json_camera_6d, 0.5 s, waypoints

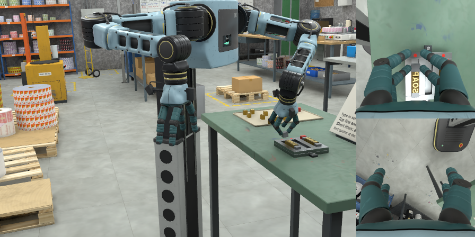R -1 38 1042, 4 97 25, 46 -24 85, 112, tips 19 -66 131, 19 66 131, -19 66 131, -19 -66 131. L 400 37 1515, 4 76 65, 95 -22 20, 15, tips 19 16 131, 19 -15 131, -19 -16 131, -19 16 131. Base. Camera 1369, -4 -97 -25
{"right": {"position": [-0.001, 0.038, 1.042], "rotation": [-0.885, -0.084, 0.459, 0.465, -0.243, 0.852], "gripper": 0.112, "thumb": [0.019, -0.066, 0.131], "index": [0.019, 0.066, 0.131], "middle": [-0.019, 0.066, 0.131], "ring": [-0.019, -0.066, 0.131]}, "left": {"position": [0.400, 0.037, 1.515], "rotation": [-0.302, -0.609, 0.734, 0.953, -0.225, 0.205], "gripper": 0.015, "thumb": [0.019, 0.016, 0.131], "index": [0.019, -0.015, 0.131], "middle": [-0.019, -0.016, 0.131], "ring": [-0.019, 0.016, 0.131]}, "base": [0.000, 0.000, 0.000]}

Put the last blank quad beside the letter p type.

{"right": {"position": [-0.001, 0.038, 1.042], "rotation": [-0.885, -0.083, 0.459, 0.465, -0.241, 0.852], "gripper": 0.112, "thumb": [0.019, -0.066, 0.131], "index": [0.019, 0.066, 0.131], "middle": [-0.019, 0.066, 0.131], "ring": [-0.019, -0.066, 0.131]}, "left": {"position": [0.401, 0.037, 1.518], "rotation": [-0.302, -0.609, 0.734, 0.952, -0.225, 0.206], "gripper": 0.016, "thumb": [0.019, 0.016, 0.131], "index": [0.019, -0.015, 0.131], "middle": [-0.019, -0.006, 0.128], "ring": [-0.019, 0.006, 0.128]}, "base": [0.000, 0.000, 0.000]}
